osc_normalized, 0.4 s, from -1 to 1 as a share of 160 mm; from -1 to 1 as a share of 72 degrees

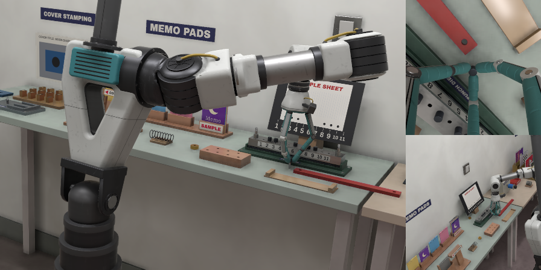R 539 -292 33, 0 0 -100, -38 93 0, 8, tips 0 -11 199, 9 5 199, -9 5 199. Base. Camera -949 -852 530, 83 48 -27, 52 -85 7

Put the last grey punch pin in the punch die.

[0.010, -0.010, 0.042, 0.000, 0.000, 0.000, 0.93, 0.000, 0.042, -0.016, -0.052, -0.026, -0.023, 0.050, -0.026, -0.023, 0.000, 0.000, 0.000]
